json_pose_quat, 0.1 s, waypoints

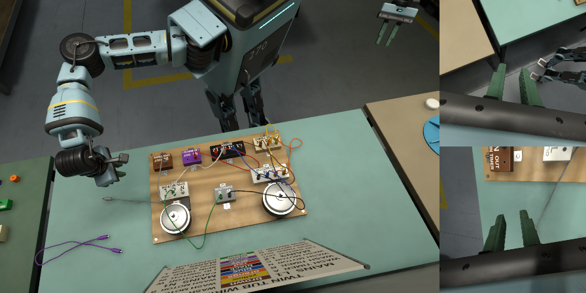R 54 -670 163, -15 27 -95, 91 -33 -24, 23. L 378 343 230, 21 -53 -82, -93 -35 -1, 23. Base. Camera 546 -642 916, -37 30 -88, 70 71 -5
{"right": {"position": [0.054, -0.670, 0.163], "rotation": [0.156, -0.817, -0.556, -0.013], "gripper": 0.023}, "left": {"position": [0.378, 0.343, 0.230], "rotation": [0.166, 0.785, -0.543, 0.246], "gripper": 0.023}, "base": [0.000, 0.000, 0.000]}

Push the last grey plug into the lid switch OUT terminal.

{"right": {"position": [0.047, -0.706, 0.149], "rotation": [0.078, -0.861, -0.491, 0.102]}, "base": [0.000, 0.000, 0.001]}
